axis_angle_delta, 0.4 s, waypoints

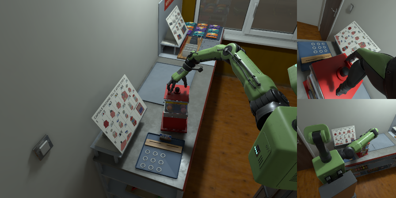R 384 -640 336, 0 -1 -100, 90 44 0, 96, tips 16 -9 123, 23 100 126, 6 105 125, -10 40 66. Base. Camera 447 433 1210, 9 -73 -67, -99 -10 -2

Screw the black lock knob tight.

position: 0.1 0.1 -0.2; rotation: -0.46 -0.25 0.85 8.9; gripper: 7.7; thumb: -0.1 1.2 0.1; index: 0.1 -0.1 -0.1; middle: 0.0 -0.9 0.0; ring: 0.0 0.0 0.0
base: 0.0 0.0 0.0
